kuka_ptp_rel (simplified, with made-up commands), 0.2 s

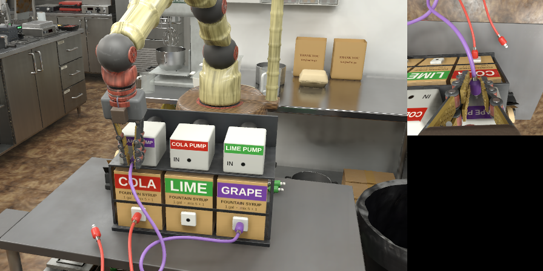R joints 3 37 15 64 -2 75 -10, 718 -42 237, -20 -2 -98, 13 -99 0, 20. Torso joints 293. Base. Camera 1604 411 697, -89 -27 -38, -29 96 0

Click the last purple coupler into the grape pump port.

PTP_REL {A1 0.12, A2 -0.52, A3 0.22, A4 0.70, A5 -0.16, A6 0.20, A7 0.06}
GRIP(0.1)
